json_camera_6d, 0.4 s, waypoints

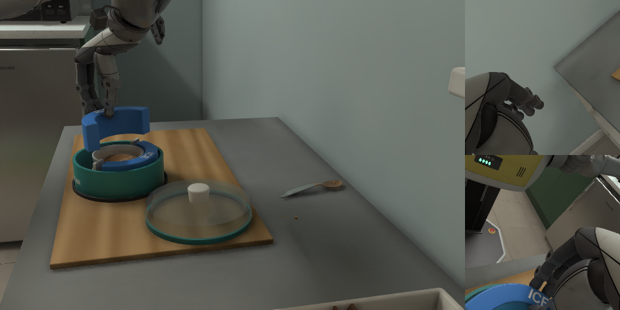R -226 -80 810, -2 93 37, -79 -24 56, 16, tips 16 33 134, 26 65 135, 7 66 135, -11 47 60. L -252 -299 1208, -2 93 36, -99 2 -11, 104, tips 9 10 133, 25 -112 135, 6 -113 135, -11 -113 131. Base. Camera 1118, 2 -93 -36
{"right": {"position": [-0.226, -0.080, 0.810], "rotation": [-0.609, 0.282, -0.742, -0.793, -0.238, 0.561], "gripper": 0.016, "thumb": [0.016, 0.033, 0.134], "index": [0.026, 0.065, 0.135], "middle": [0.007, 0.066, 0.135], "ring": [-0.011, 0.047, 0.060]}, "left": {"position": [-0.252, -0.299, 1.208], "rotation": [0.106, 0.360, -0.927, -0.994, 0.016, -0.108], "gripper": 0.104, "thumb": [0.009, 0.010, 0.133], "index": [0.025, -0.112, 0.135], "middle": [0.006, -0.113, 0.135], "ring": [-0.011, -0.113, 0.131]}, "base": [0.000, 0.000, 0.000]}

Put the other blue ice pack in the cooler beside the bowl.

{"right": {"position": [-0.250, -0.075, 0.809], "rotation": [-0.353, 0.333, -0.874, -0.935, -0.145, 0.322], "gripper": 0.001, "thumb": [0.018, 0.051, 0.129], "index": [0.025, 0.057, 0.133], "middle": [0.007, 0.058, 0.132], "ring": [-0.011, 0.046, 0.060]}, "left": {"position": [-0.252, -0.299, 1.207], "rotation": [0.106, 0.360, -0.927, -0.994, 0.017, -0.107], "gripper": 0.104, "thumb": [0.009, 0.010, 0.133], "index": [0.025, -0.112, 0.135], "middle": [0.006, -0.113, 0.135], "ring": [-0.011, -0.113, 0.131]}, "base": [0.000, 0.000, 0.000]}
